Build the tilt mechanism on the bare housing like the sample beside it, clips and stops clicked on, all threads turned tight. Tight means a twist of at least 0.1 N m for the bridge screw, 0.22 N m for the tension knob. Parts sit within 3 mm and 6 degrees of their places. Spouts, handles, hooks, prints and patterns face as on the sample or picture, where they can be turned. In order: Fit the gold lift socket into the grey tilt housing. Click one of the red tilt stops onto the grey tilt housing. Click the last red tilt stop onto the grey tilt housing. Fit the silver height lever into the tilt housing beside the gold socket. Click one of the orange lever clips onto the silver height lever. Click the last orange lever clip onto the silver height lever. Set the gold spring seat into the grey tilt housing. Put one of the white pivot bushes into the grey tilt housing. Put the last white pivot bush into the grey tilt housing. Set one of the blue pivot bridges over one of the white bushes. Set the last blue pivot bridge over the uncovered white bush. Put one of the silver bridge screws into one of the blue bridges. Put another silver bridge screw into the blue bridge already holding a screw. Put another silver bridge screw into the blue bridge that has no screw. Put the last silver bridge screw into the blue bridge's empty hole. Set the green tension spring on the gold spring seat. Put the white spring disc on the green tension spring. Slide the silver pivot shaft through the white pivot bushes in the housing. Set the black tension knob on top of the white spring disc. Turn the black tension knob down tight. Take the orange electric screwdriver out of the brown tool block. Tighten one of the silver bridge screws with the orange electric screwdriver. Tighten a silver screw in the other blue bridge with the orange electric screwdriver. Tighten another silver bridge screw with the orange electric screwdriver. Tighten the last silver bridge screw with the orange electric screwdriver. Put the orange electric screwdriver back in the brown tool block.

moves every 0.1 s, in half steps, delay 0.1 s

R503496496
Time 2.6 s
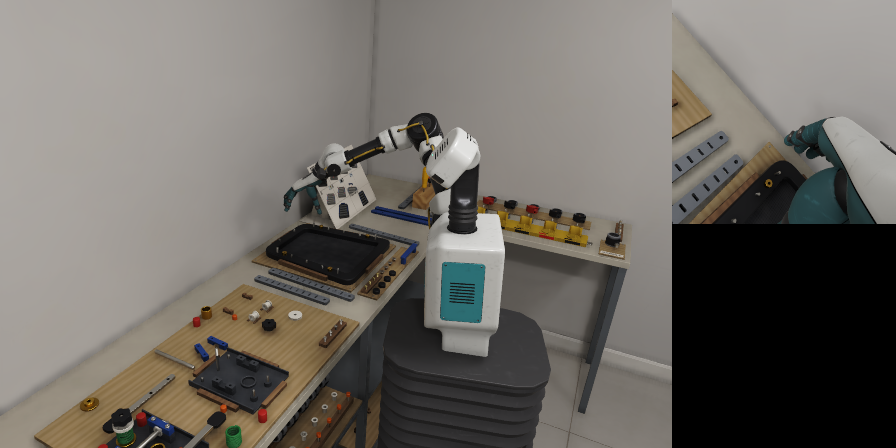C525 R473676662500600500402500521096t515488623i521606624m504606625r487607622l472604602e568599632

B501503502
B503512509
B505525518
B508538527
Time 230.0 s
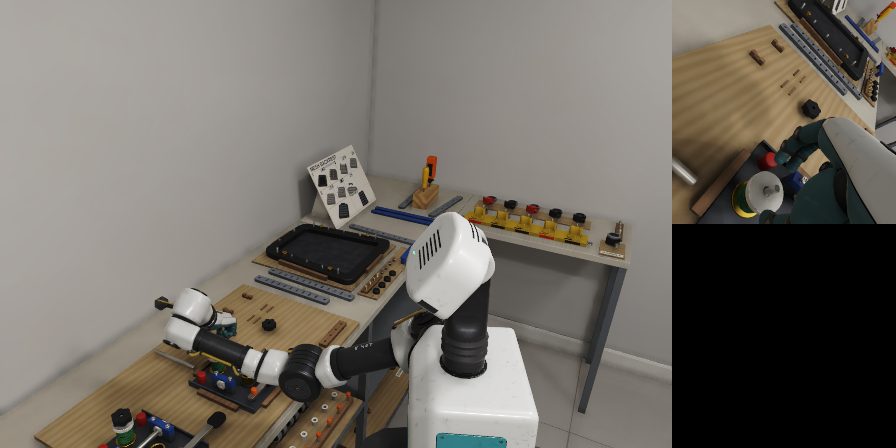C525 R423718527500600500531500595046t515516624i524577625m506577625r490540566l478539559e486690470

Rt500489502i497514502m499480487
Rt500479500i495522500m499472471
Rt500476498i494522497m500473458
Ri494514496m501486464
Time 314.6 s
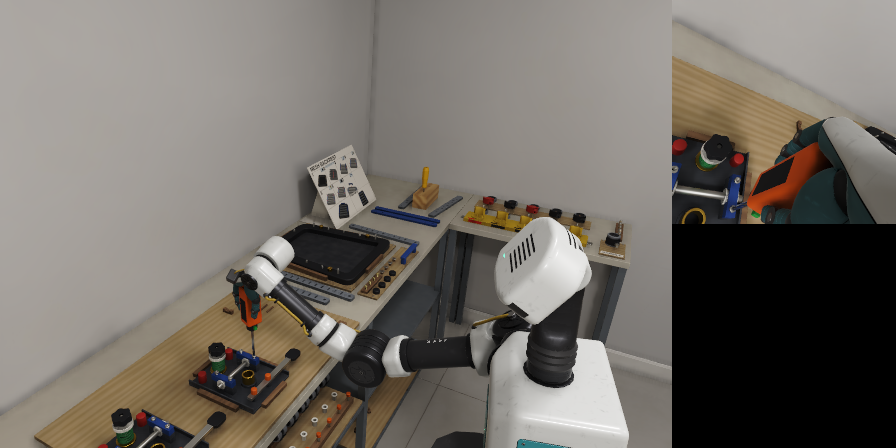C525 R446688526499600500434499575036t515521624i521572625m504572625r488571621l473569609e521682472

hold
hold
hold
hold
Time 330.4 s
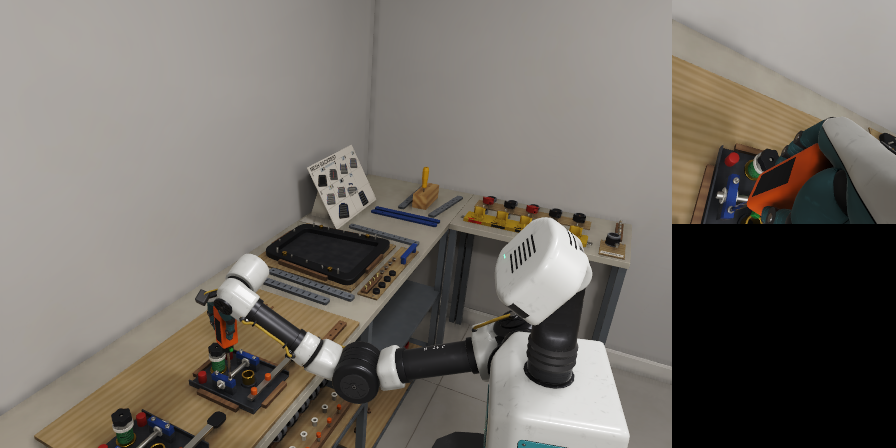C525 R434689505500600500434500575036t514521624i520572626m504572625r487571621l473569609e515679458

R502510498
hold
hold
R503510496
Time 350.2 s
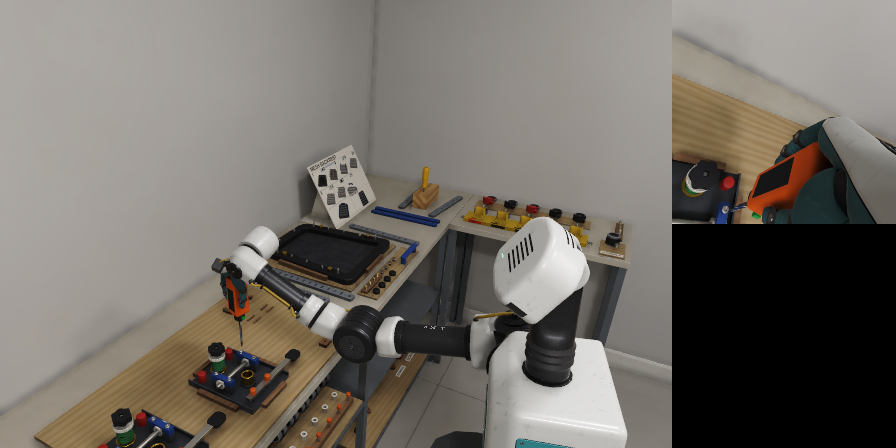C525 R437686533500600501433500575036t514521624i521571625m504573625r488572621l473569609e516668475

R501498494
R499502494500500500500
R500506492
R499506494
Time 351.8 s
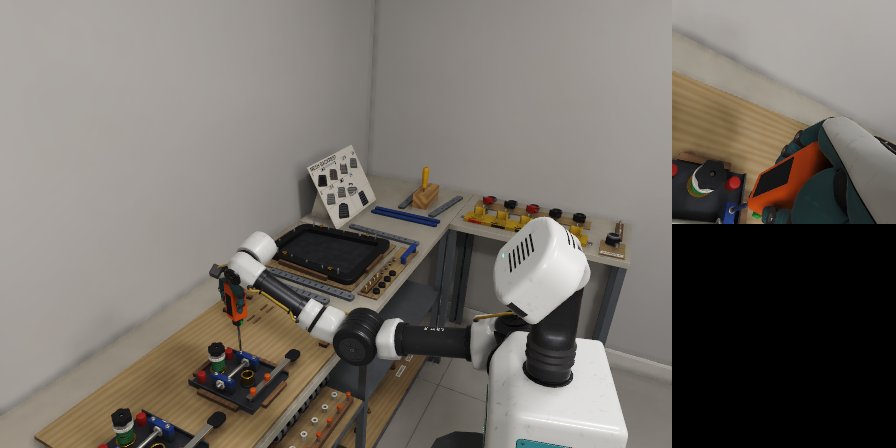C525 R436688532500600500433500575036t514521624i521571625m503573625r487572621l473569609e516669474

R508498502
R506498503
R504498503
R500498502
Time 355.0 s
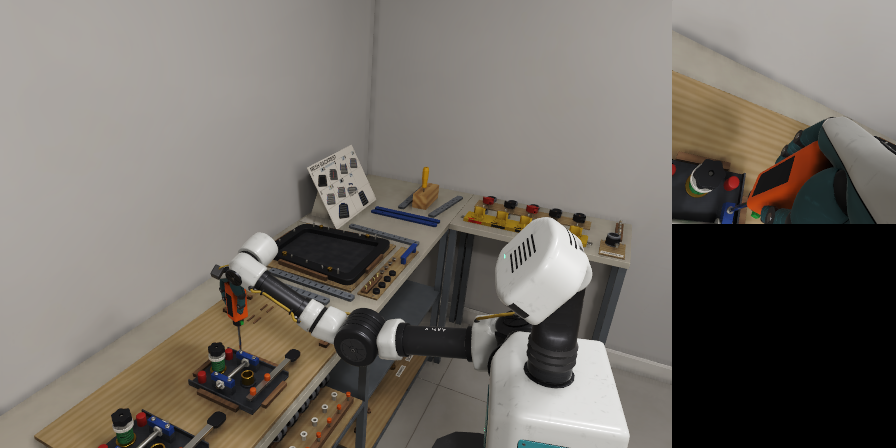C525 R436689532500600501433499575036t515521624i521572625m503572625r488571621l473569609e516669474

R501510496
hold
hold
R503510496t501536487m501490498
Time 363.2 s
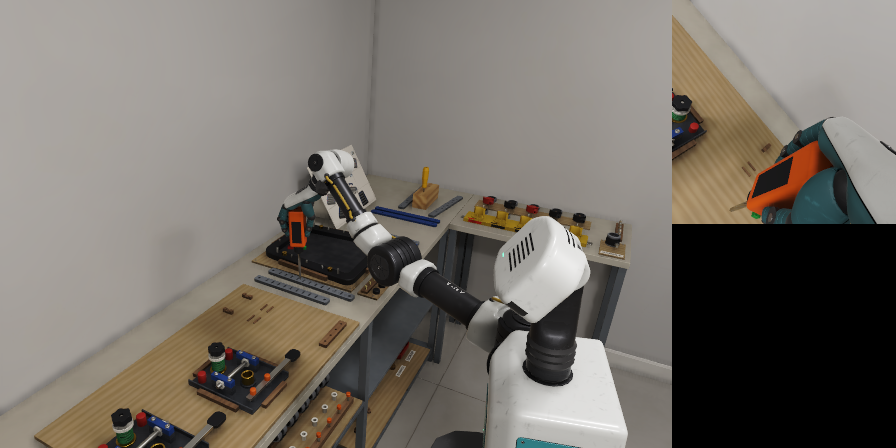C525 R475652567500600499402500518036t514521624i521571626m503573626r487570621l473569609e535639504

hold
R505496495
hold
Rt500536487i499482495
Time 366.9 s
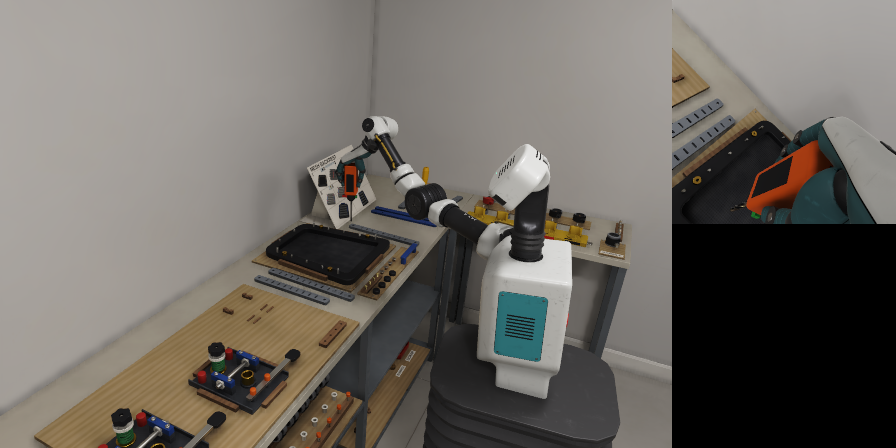C525 R514653667500600500404500528036t514521624i521571626m503573626r488570620l473569609e567641599

B505438491
B506436491
B506436491
B506436490
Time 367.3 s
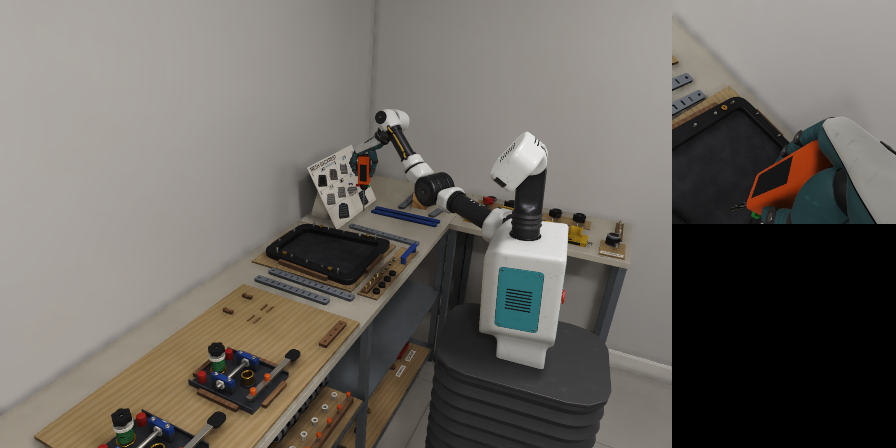C525 R528652697500600500405500530036t514521624i521571626m503573626r488570620l473569609e578641625

B505437490
B505436491
B505437491
B506436491
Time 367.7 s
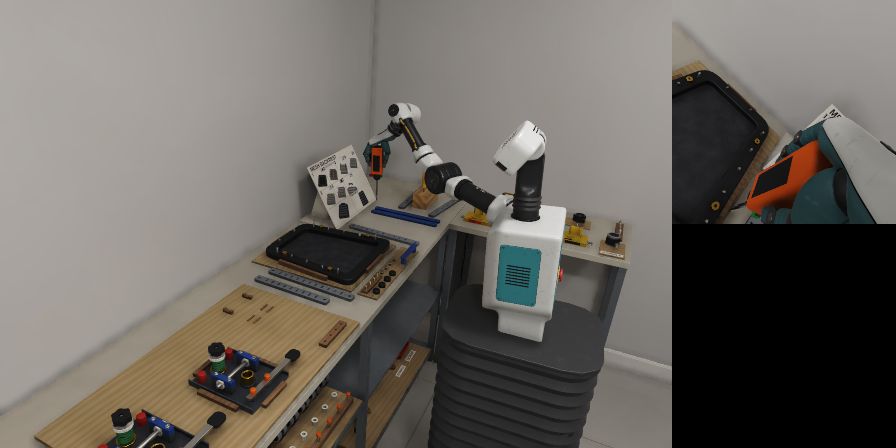C525 R542652726500600500406500533036t514521624i521571626m503573626r488570620l473569609e590641652

B506436490
B506437491
B505437491
B505437491
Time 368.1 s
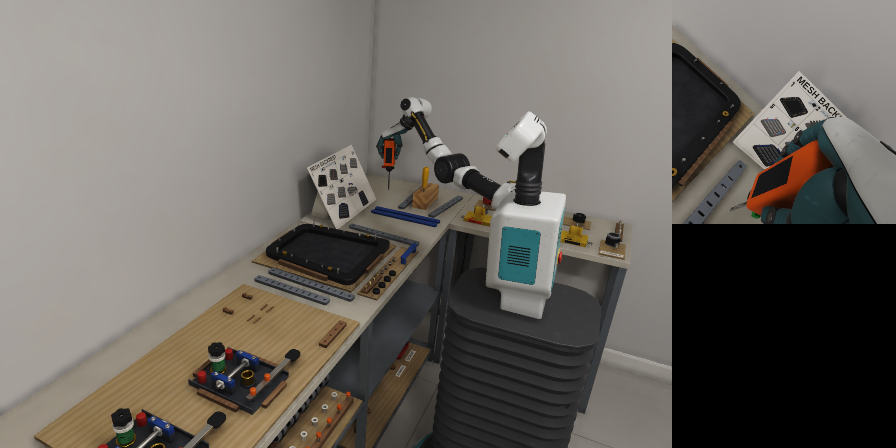C525 R556653753500600500407500536036t514521624i521571626m503573626r488570620l473569609e602641677

B505438491
B505440491
B505441491
B505442491
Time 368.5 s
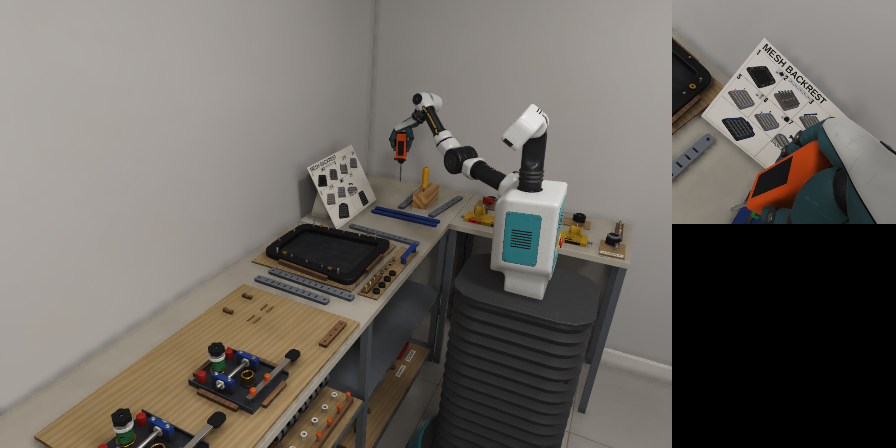C525 R571652779500600500408500538036t514521624i521571626m503573626r488570620l473569609e615641702

B505444492
B505446492
Rt502537486m501488496r501494498 B505447492
B505448492
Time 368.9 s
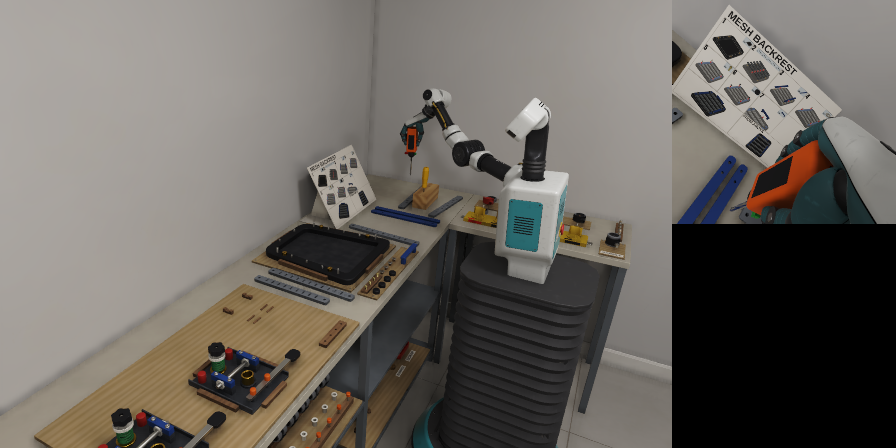C525 R585652802500600500409500540036t514521624i521571626m503573626r488570620l473569609e627641725

B504450493
B504452493
B504454493
B504456493
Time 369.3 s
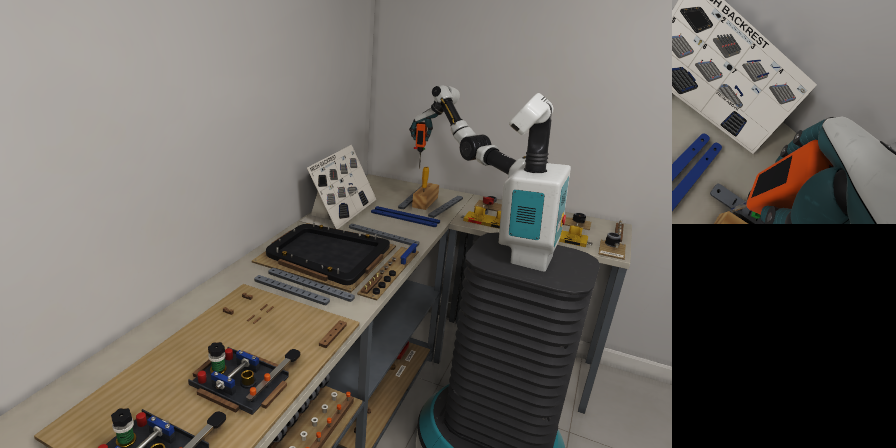C525 R598652823500600500409500542036t515521624i521571626m504573625r488570620l473569609e639641745

B504459494
B504461495
B503463495
B503466495
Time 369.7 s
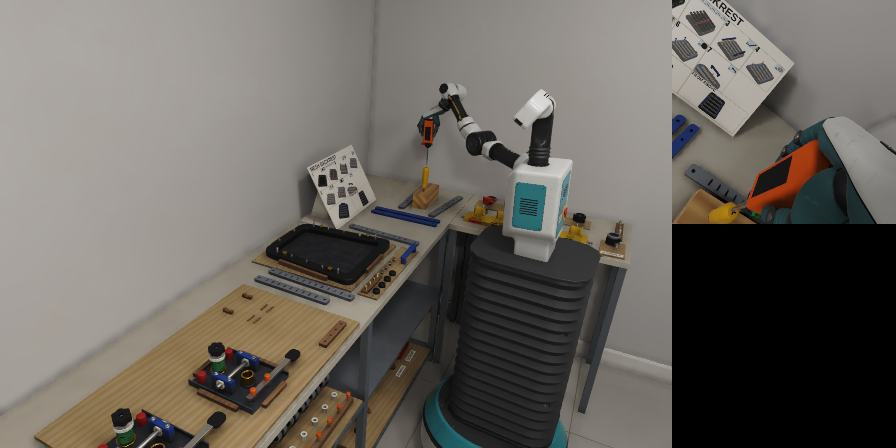C525 R608652839500600500410500544036t515521624i521571626m504573625r488570620l473569609e649641761

B503468495
B503471496
B502474496
B502477496
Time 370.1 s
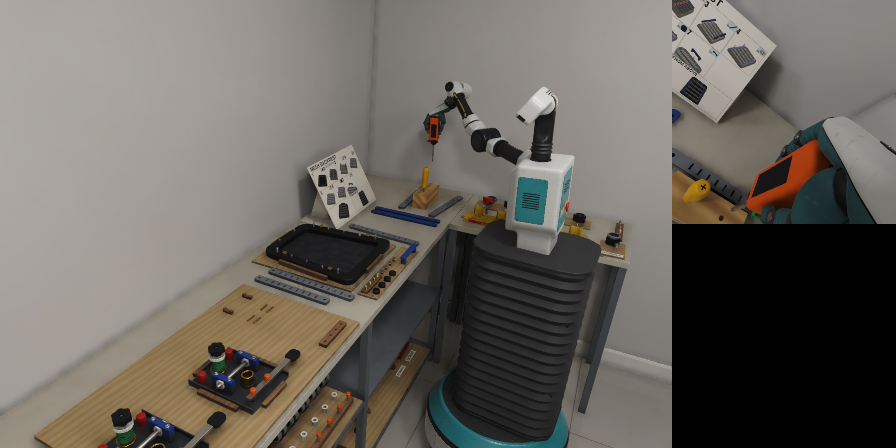C525 R617652852500600500411500545036t515521624i521571626m504573625r488570620l473569609e656641774

B502480497
B502483498
B501485498
B501488498
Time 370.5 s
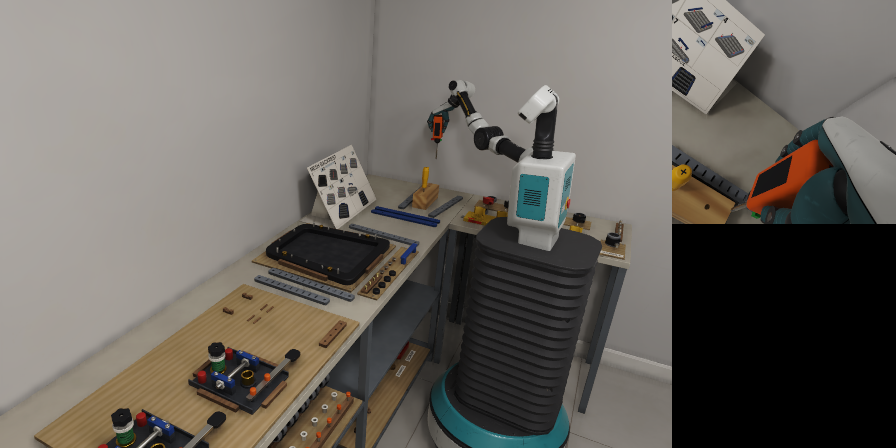C525 R622652859500600500411500546036t515521624i521571626m504573625r488570620l473569609e661641782

B501491499
B501494499
hold
hold
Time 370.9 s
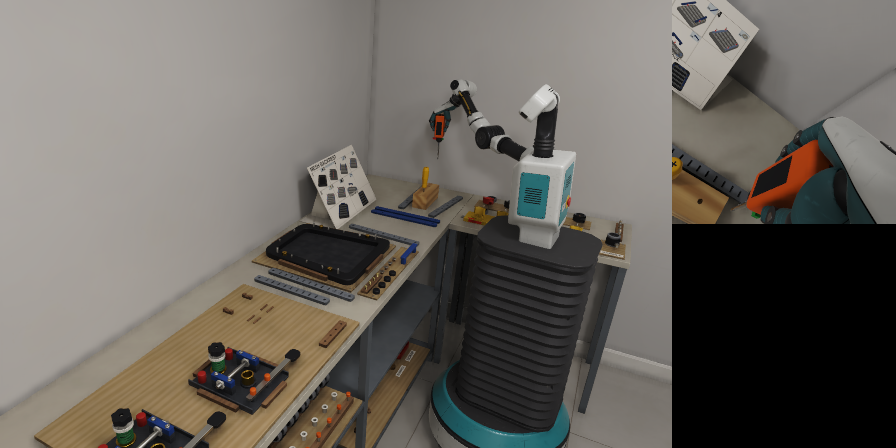C525 R625652863500600500411500546036t515521624i521571626m504573625r488570620l473569609e664641785

hold
R494502489500502500500
R487514485500506500500
R470534476500512500500
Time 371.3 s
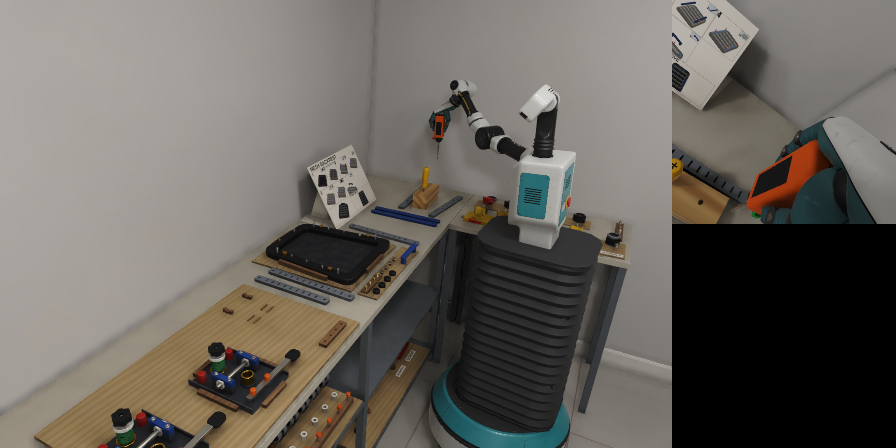C525 R624653862500600500412500547036t515521624i521571626m504573625r488570620l473569609e664641786

R461552470502516500500
R464572473500512500500
R479584482500506500500
R494588491
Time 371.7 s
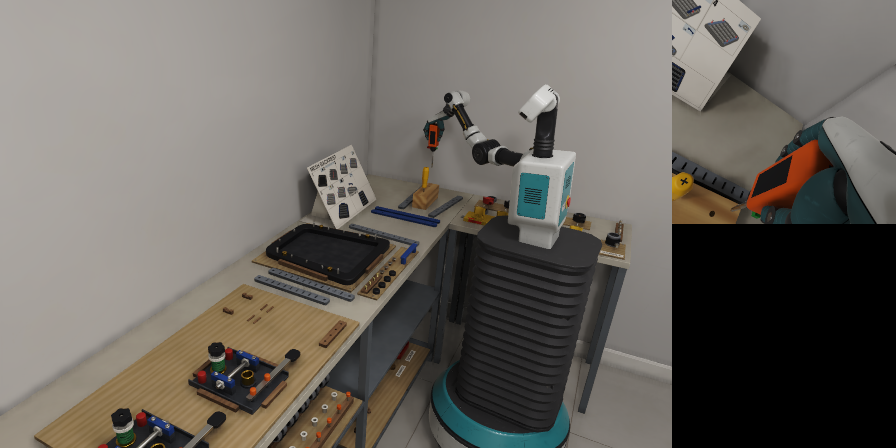C525 R617665858500600500416500554036t515521624i521571626m504573625r488570620l473569609e663657784

R501586494
R503564494
R501542494
R499516496
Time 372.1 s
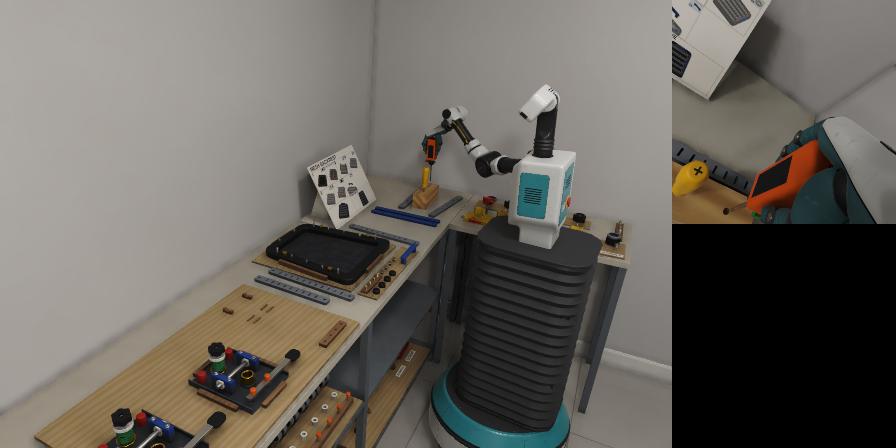C525 R617680857500600500416500554036t515521624i521571626m504573625r488570620l473569609e667670783

Rm500488496r501495499
hold
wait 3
R502492498
hold
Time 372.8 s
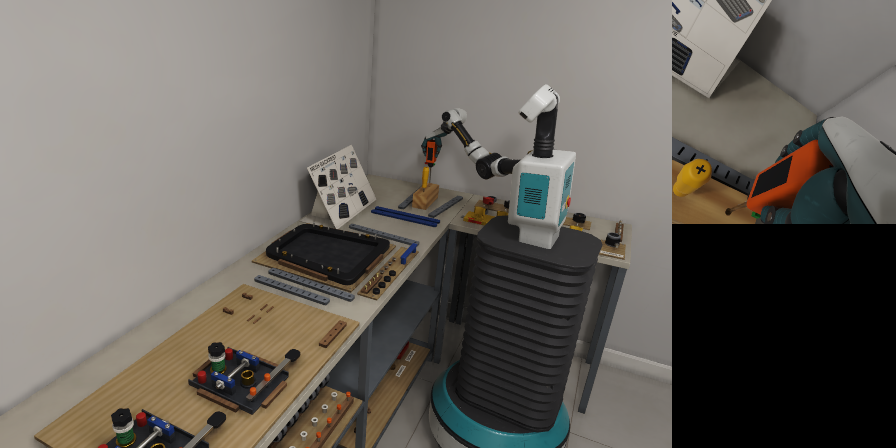C525 R617683857500600500416500554036t515521624i521571626m504573625r488570620l473569609e668672783

hold
hold
R503502496502496500500
R503510496502492500500
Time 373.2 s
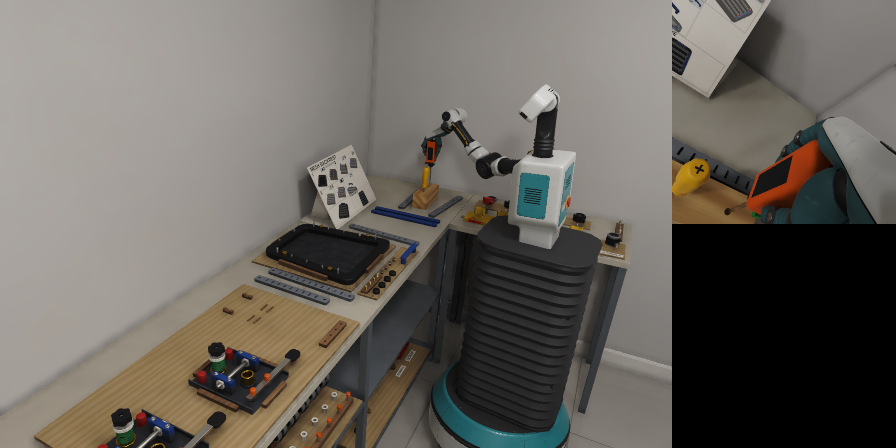C525 R617682858500600500416500554036t515521624i521571626m504573625r488570620l473569609e668671783

R503516496500488500500
R501516496500488500500
R501514496500492500500
R501510496
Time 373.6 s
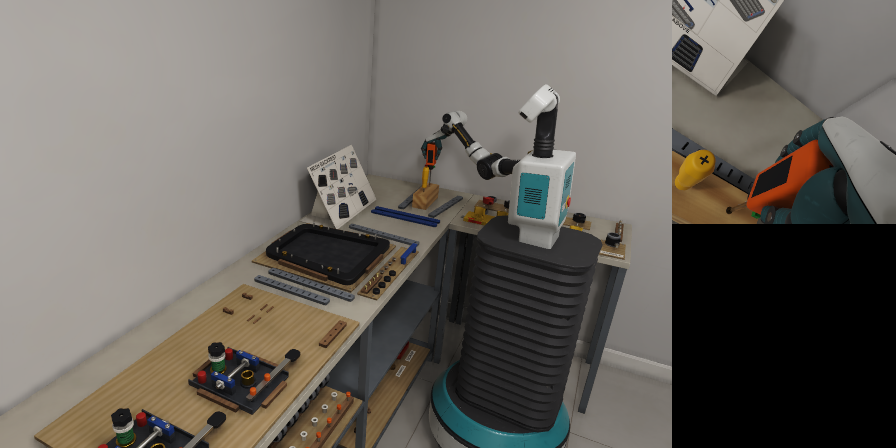C525 R617686858500600500412500548036t515521624i521571626m504573625r488570620l473569609e669672783

hold
hold
R501494494
hold
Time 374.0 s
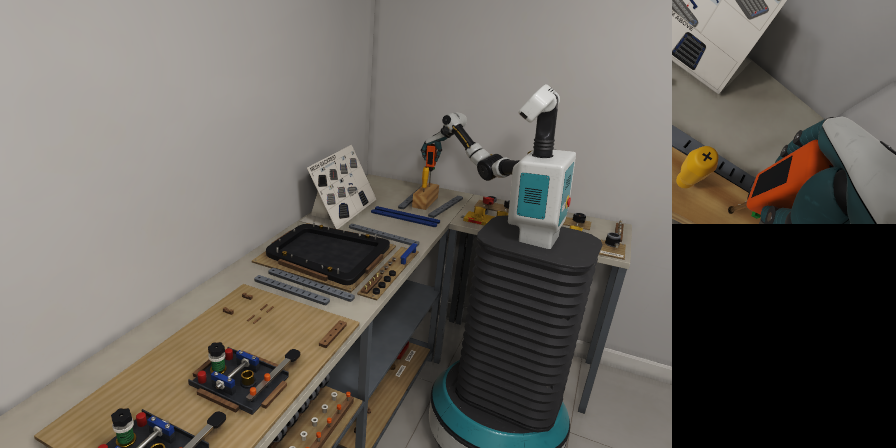C525 R617688858500600500412500547036t515521624i521571626m504573625r488570620l473569609e670673783

hold
hold
R501504496
R501516496
R501532496
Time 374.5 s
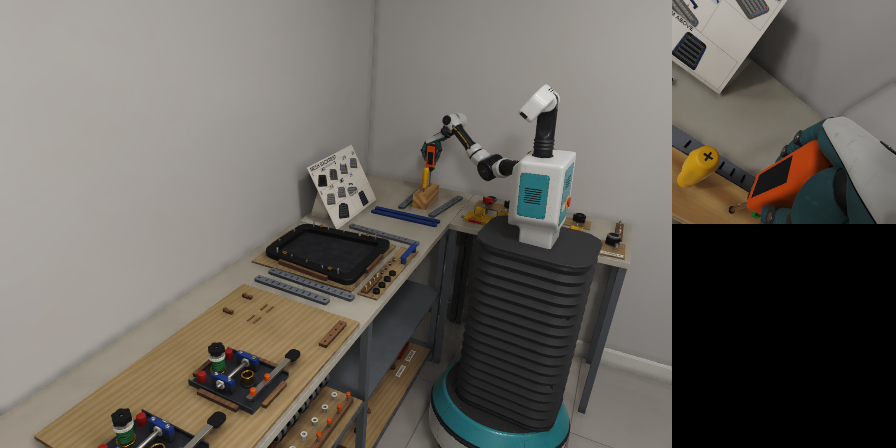C525 R617688858500600500412500547036t515521624i521571626m504573625r488570620l473569609e670674783

R501540496
R501542496
R501536496
R501528496
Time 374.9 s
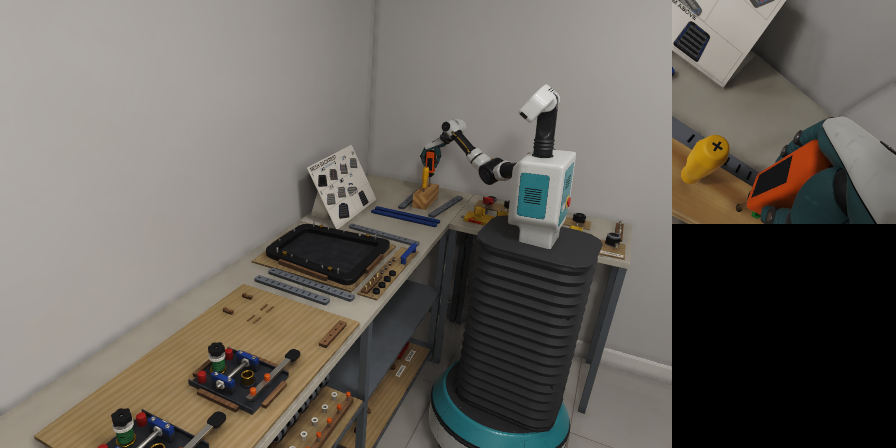C525 R617696858500600500412500547036t515521624i521571626m504573625r488570620l473569609e672678782

R501520496
R501514496
R500512498
hold
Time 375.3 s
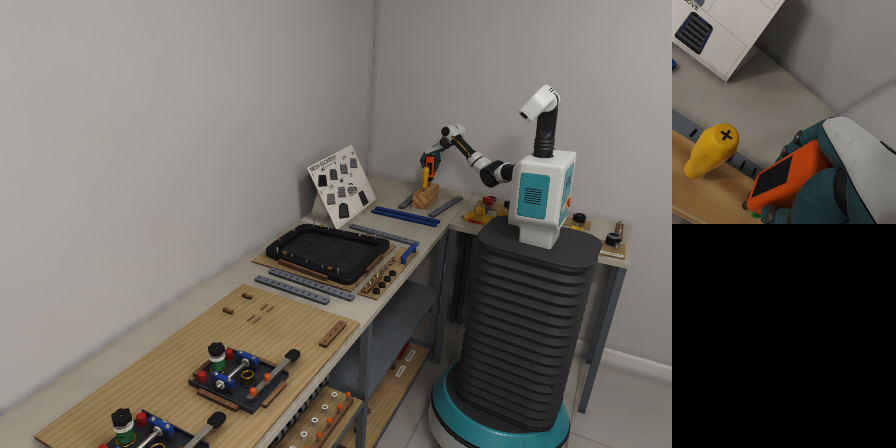C525 R617702858500600500412500547036t515521624i521571626m504573625r488570620l473569609e673680781

hold
hold
R501498496t501528491i499486496m500491497r501496500
Rt500510498i500495499m500497499r500499500
Rt500499500i500501500m500501500r500501500l500501500
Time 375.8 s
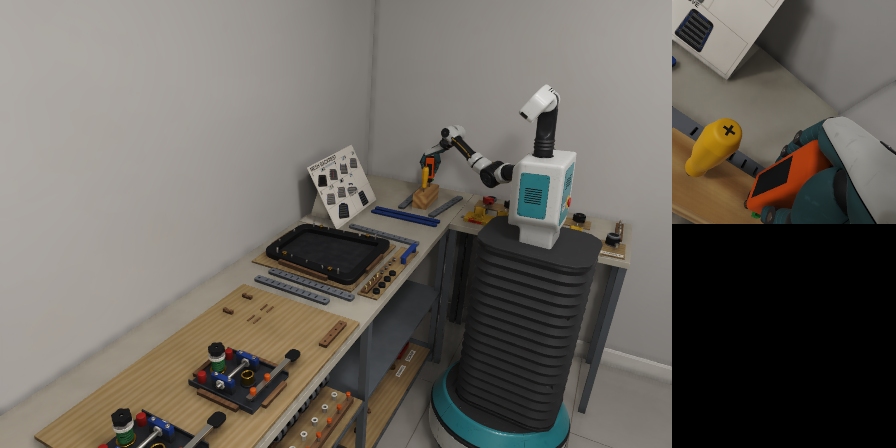C525 R617703858500600500412500547036t515521624i521571626m504573625r488570620l473569609e673681781

Rt500497500i500503500m500503500r500504500l500504500
Rt500496500i500505500m500505500r500506500l500506500
Rt500485499i500516500m500516500r500517501l500518500
Rt500484499i500514500m500512500l500517500
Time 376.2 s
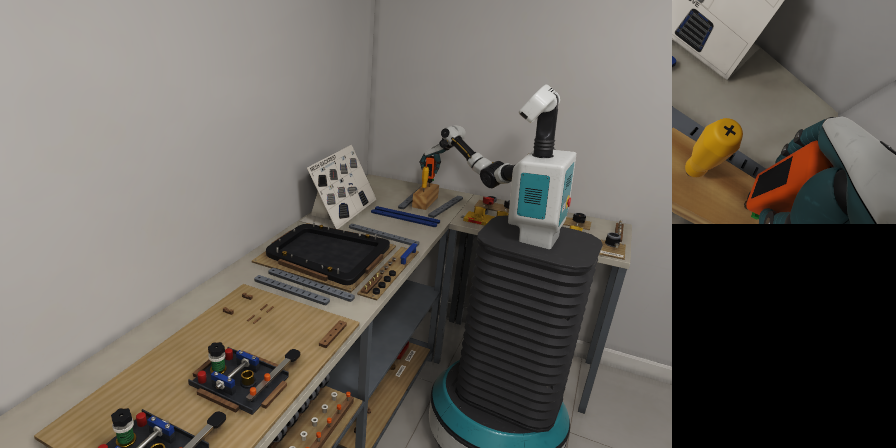C525 R617703858500600500412500547043t515517624i521574626m503576625r487574621l473572609e673681781

R501496496t500485499i500509500r500509501
Rt500497500r500502500
R501496496t500503501l500501500
Rt500505501
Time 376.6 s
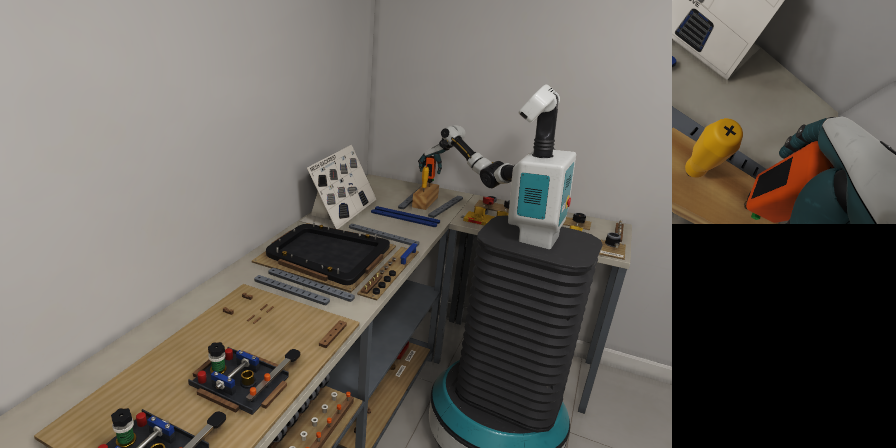C525 R617703858500600500412500547072t515501624i521588626m503588625r487588622l472589609e673681781

hold
R501494496t500502500m501500500
R501486496
R501474496
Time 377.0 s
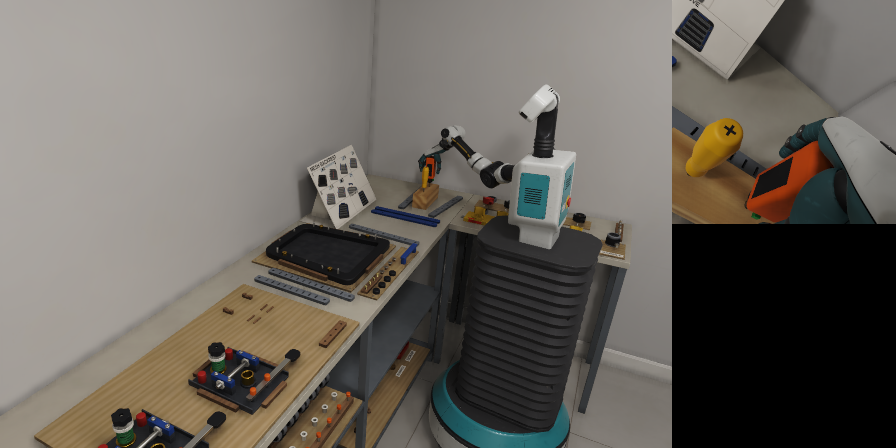C525 R617703858500600500412500547067t515506625i521588626m504588625r487587622l472590609e673681781

R501454496
R501434496
R500412498
R500402498
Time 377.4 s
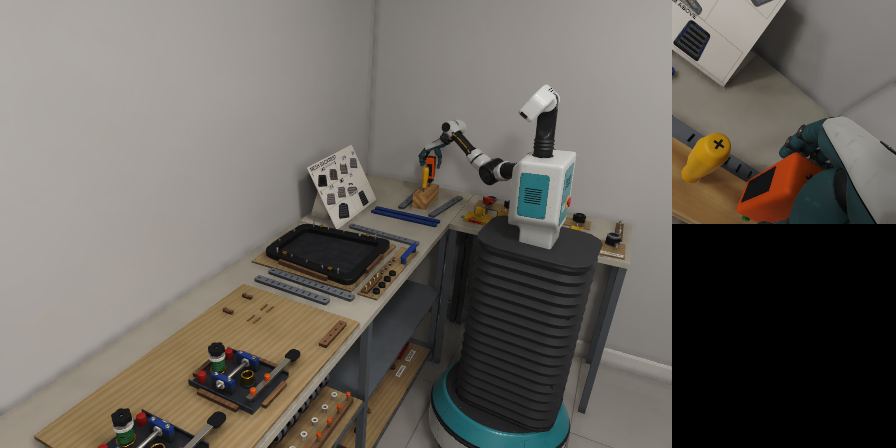C525 R617694858500600500412500547067t515506624i521588626m504588625r487587622l472590609e672678782

R501406496
R501420494
R501440496
R503460496
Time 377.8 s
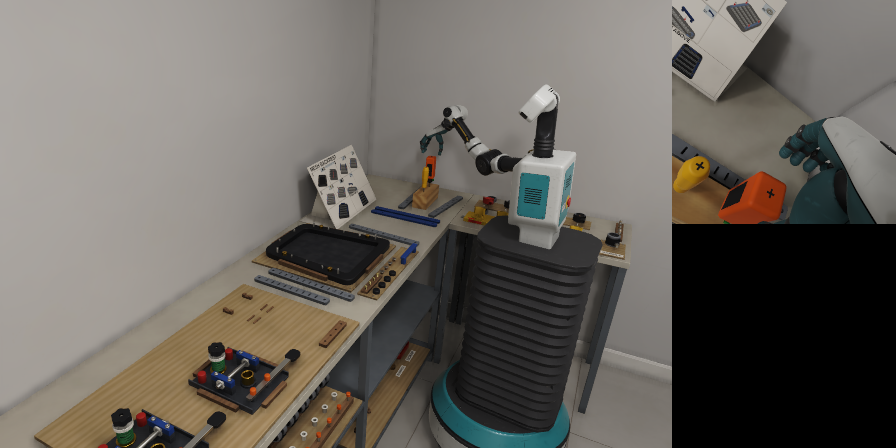C525 R617678858500600500412500547067t515506624i521588626m504588625r487587622l472590609e668668784

R503480496
hold
hold
hold
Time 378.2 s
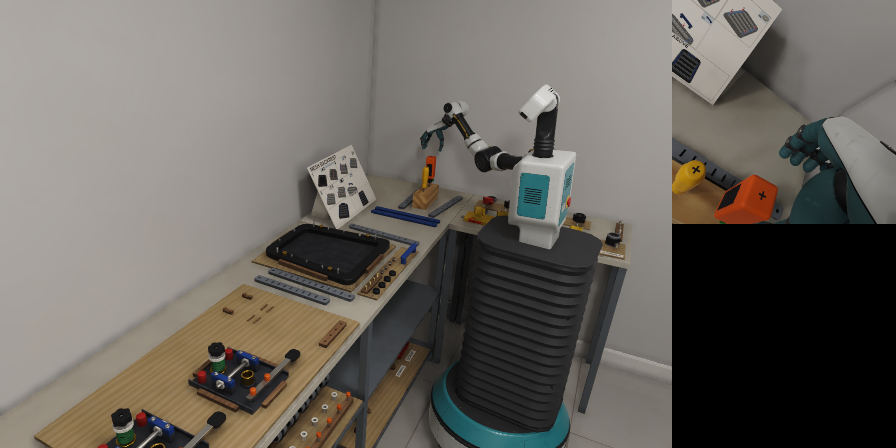C525 R617675858500600500412500547067t515506624i521588626m504588625r487587622l472590609e666665784

hold
hold
hold
hold
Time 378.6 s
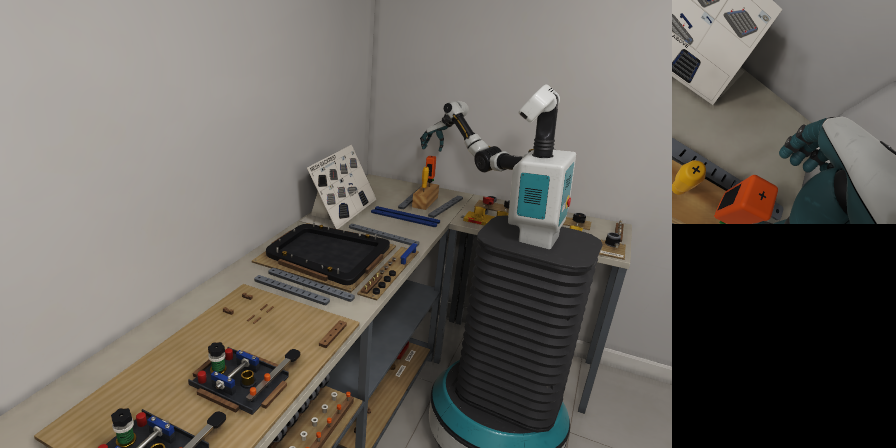C525 R617675858500600500412500547067t515506624i521588626m504588625r487587622l472590609e666665784

hold
hold
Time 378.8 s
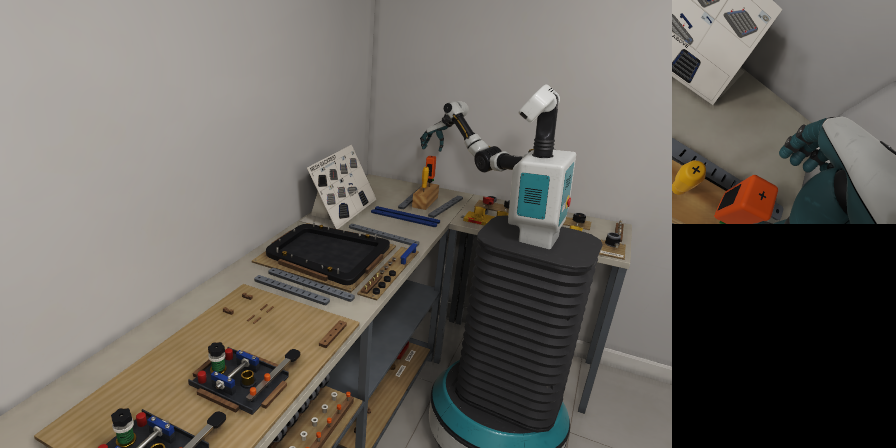C525 R617675858500600500412500547067t515506624i521588626m504588625r487587622l472590609e666665784

hold
R501496496
done
